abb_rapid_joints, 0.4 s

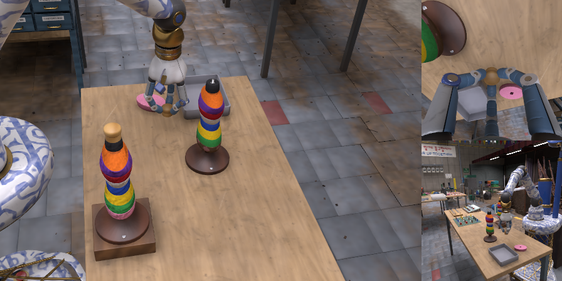R joints 28 30 28 103 -17 52 -101, 509 -50 893, -2 0 -100, -31 95 1, 22, tips 0 -19 145, 17 9 146, -16 9 145. Torso joints 484. Base. Camera 46 -844 1610, 45 59 -67, 82 -56 6
MoveAbsJ [27.7,29.7,27.5,103.3,-16.8,52.0,-100.9], vmax, fine, tool0;
g_MoveTo 22.4;
Set_thumb [0.0,-19.4,145.4];
Set_index [17.2,9.1,146.2];
Set_middle [-16.2,9.4,145.2];
Set_torso [484.1];
Set_base [0.0,0.0,0.0];

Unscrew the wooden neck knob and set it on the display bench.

MoveAbsJ [25.0,35.7,24.0,106.0,-20.1,43.2,-95.2], vmax, fine, tool0;
g_MoveTo 7.7;
Set_thumb [0.0,-5.7,138.4];
Set_index [-3.5,-2.1,134.2];
Set_middle [1.1,-0.3,135.2];
Set_base [-0.1,-0.1,0.0];
